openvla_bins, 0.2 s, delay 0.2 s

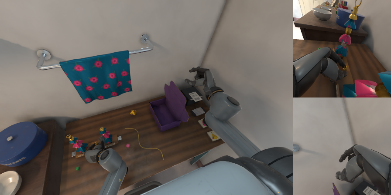R 214 -105 573, -58 -23 78, 54 -83 15, 19, tips 17 22 123, 26 71 125, 6 44 75, -13 41 67. L -290 276 670, -18 -9 98, 90 -42 12, 0, tips 16 -34 123, 24 -54 125, 6 -44 64, -13 -42 57. Base. Camera 1492, 0 -66 -75

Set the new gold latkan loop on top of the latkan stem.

128 128 128 128 128 128 51 128 128 128 128 128 128 128 128 128 128 128 128 130 127 114 128 128 128 1 128 128 128 128 128 128 128 128 128 128 128 128 128 128 128
